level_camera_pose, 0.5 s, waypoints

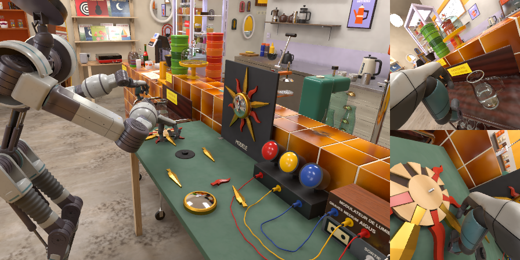R -125 703 1556, 23 91 -36, 89 -5 45, 22, tips 23 28 133, 25 87 135, 9 54 86. L -348 560 1992, 19 93 31, -42 36 -83, 18, tips 24 -31 133, 25 -85 135, 9 -54 93. Base. Camera 707, 1 38 93, 100 -2 0
R469676639523591464589495545022t500500500i500500500m500500500 L413640748519593531458536417018t500500500i500500500m500500500 B500500500

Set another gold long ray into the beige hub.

R469673639524590464589495545022t501501500m500500506 Lm500500499
